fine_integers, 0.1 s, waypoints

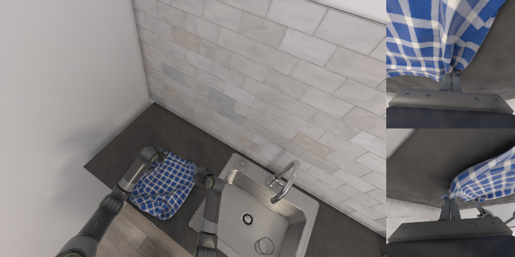R 704 149 243, 32 64 -70, -90 44 -1, 2. L 683 374 187, 47 6 -88, -16 99 -2, 3. Camera 313 -25 1267, 49 28 -83, 56 -83 6
70430,14918,24313,-12817,20378,5344,225,68345,37412,18705,-2170,26390,269,279

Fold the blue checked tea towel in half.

70525,14914,24302,-12813,20383,5344,0,68318,37387,18958,-2128,26465,195,176
